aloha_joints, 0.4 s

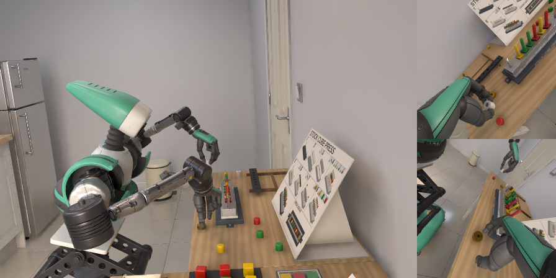R joints 120 81 -92 129 119 -66 -36, 406 -179 40, 0 0 -100, 17 99 0, 53, tips 15 12 125, 24 81 126, 7 81 125, -10 40 66, -22 39 59. L joints 137 97 -91 138 92 -79 29, 416 281 104, 1 1 -100, -97 25 0, 12, tips 15 -30 124, 24 -57 126, 7 -58 126, -10 -41 58, -21 -40 53. Torso joints 130. Base. Camera 468 -1352 544, -3 98 -21, 100 1 -7
[2.389, 1.692, -1.592, 2.413, 1.597, -1.381, 0.499, 0.13, 0.015, -0.030, 0.124, 0.024, -0.057, 0.126, 0.007, -0.058, 0.126, -0.010, -0.041, 0.058, -0.021, -0.040, 0.053, 2.093, 1.419, -1.609, 2.244, 2.078, -1.158, -0.622, 0.56, 0.015, 0.012, 0.125, 0.024, 0.081, 0.126, 0.007, 0.081, 0.125, -0.010, 0.040, 0.066, -0.022, 0.039, 0.059, 0.130, 0.000, 0.000, 0.000]

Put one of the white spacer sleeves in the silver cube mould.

[2.488, 1.378, -1.653, 2.479, 1.596, -1.356, 0.834, 0.00, 0.017, -0.043, 0.120, 0.023, -0.050, 0.124, 0.006, -0.052, 0.123, -0.010, -0.042, 0.056, -0.021, -0.042, 0.052, 2.092, 1.420, -1.609, 2.244, 2.078, -1.157, -0.623, 0.56, 0.015, 0.012, 0.125, 0.024, 0.081, 0.126, 0.007, 0.081, 0.125, -0.010, 0.040, 0.066, -0.021, 0.039, 0.059, 0.130, 0.000, 0.000, 0.000]
